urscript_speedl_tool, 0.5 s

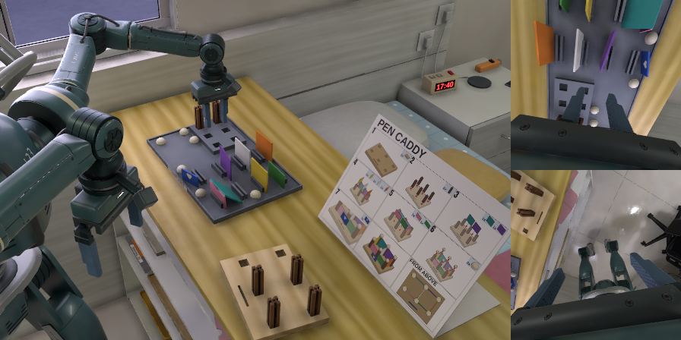R -217 649 663, 0 100 0, -37 0 -93, 110. L -102 840 1331, 1 100 0, -88 0 -48, 37. Base. Camera 980, 0 60 80, 100 -1 0

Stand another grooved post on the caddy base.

speedl(in_tool([0.000, 0.000, 0.000, 0.00, 0.00, 0.00]), a=5) # right
rq_move(0) # right
speedl(in_tool([-0.235, -0.025, -0.011, 0.01, 0.00, -0.07]), a=5) # left
rq_move(170) # left
set_base([0.000, 0.000, 0.000])
